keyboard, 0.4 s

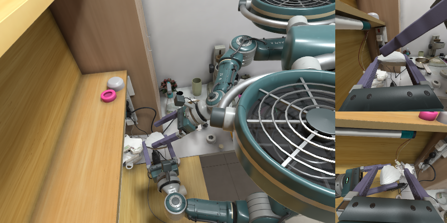R -100 528 430, -85 53 3, 3 0 100, 77. L -112 573 432, -28 0 96, 96 0 28, 67. Camera 852, -9 70 71, 99 12 0

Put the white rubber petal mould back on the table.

R> a5 f11 z3 L> x17
